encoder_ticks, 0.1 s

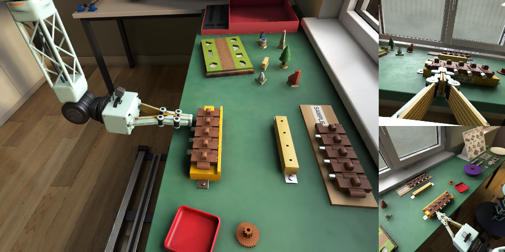R joints -53 79 103 -89 82 3, 701 326 32, 78 -61 -13, -62 -79 0, 0. Torso joints 250. Base. Camera 467 -161 527, 32 64 -70, 85 -52 -8
1449,2949,3223,1030,2984,2078,0,250,0,0,2048

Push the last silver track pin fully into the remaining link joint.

1441,2948,3224,1038,2976,2076,0,250,0,0,2048
